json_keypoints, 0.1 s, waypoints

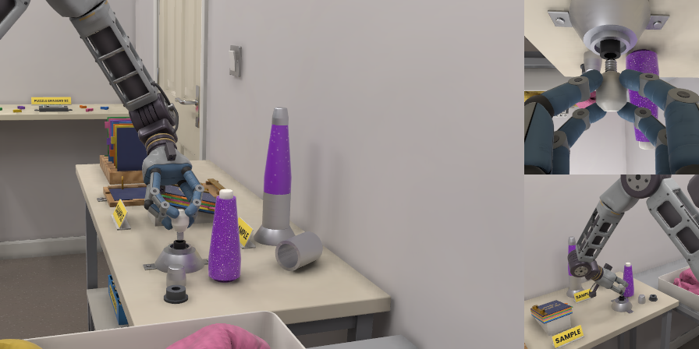R 780 13 94, 6 -77 -64, 100 8 -1, 15, tips 19 -15 146, 18 15 146, -18 13 145, -18 -13 146. Camera 521 -1115 439, 34 91 -22, 94 -34 4
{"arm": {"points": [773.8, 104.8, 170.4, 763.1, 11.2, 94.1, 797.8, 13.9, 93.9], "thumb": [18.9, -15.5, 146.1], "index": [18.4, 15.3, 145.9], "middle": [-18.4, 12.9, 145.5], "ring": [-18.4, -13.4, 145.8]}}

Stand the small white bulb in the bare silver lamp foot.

{"arm": {"points": [773.4, 101.2, 164.0, 769.8, 11.7, 83.5, 790.4, 13.3, 83.5], "thumb": [18.6, -8.8, 143.4], "index": [18.4, 7.0, 142.9], "middle": [-18.4, 9.6, 144.4], "ring": [-18.4, -8.9, 144.4]}}
